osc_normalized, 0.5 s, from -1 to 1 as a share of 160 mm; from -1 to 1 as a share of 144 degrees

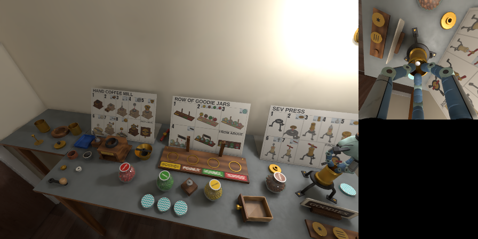R 510 -322 182, -1 0 -100, 98 -18 -1, 15, tips 0 -15 147, 13 7 146, -15 8 146. Base. Camera 56 226 707, 76 15 -64, 19 -98 0

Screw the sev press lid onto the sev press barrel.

[0.070, 0.133, 0.139, -0.006, -0.022, -0.050, 0.11, 0.000, -0.178, 0.000, 0.155, 0.085, 0.000, -0.138, 0.088, -0.001, 0.000, 0.000, 0.000]
